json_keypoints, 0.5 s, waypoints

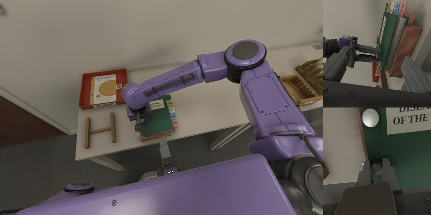R 404 16 77, 0 0 -100, 8 -100 0, 21. L 261 -51 97, 100 2 -6, -6 0 -100, 94. Base. Head -12 60. Camera 116 -14 684, 48 -10 -87, -21 -98 0
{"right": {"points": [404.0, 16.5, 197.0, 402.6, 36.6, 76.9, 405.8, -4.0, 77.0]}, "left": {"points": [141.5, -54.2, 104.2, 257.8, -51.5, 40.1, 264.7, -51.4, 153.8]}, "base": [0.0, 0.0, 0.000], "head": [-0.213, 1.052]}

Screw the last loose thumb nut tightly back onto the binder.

{"right": {"points": [403.6, 17.4, 197.8, 411.7, 22.7, 77.8, 395.3, 11.4, 77.8]}, "left": {"points": [141.0, -54.1, 104.3, 257.4, -51.4, 40.3, 264.1, -51.3, 154.1]}, "base": [-0.1, 0.0, 0.000]}
